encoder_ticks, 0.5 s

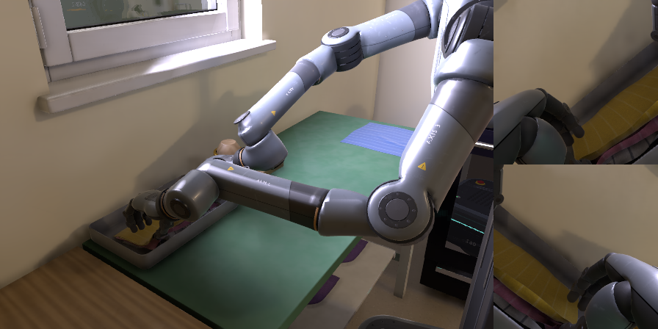R joints 78 -3 -92 50 -155 72 -76, 613 146 833, 33 -8 -94, 92 -20 34, 26, tips 17 25 123, 25 68 124, 6 68 124, -14 68 121. L joints 13 35 -11 85 49 -36 -15, 665 329 833, 33 -11 -94, -89 29 -35, 27, tips 17 -25 123, 25 -68 125, 6 -69 125, -14 -68 121. Torso joints 689. Base. Camera 179 952 1344, 34 -84 -43, -93 -37 -3
2934,2015,1005,2621,281,2868,1186,26,17,25,123,25,68,124,6,68,124,-14,68,121,2192,2444,1924,3020,2605,1643,1882,27,17,-25,123,25,-68,125,6,-69,125,-14,-68,121,689,0,0,2048

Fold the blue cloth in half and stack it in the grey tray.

2942,2023,1007,2637,287,2877,1185,26,17,25,123,25,68,124,6,68,124,-15,68,121,2187,2439,1938,3034,2597,1627,1883,27,17,-25,123,25,-69,125,6,-69,125,-15,-68,121,690,0,0,2048
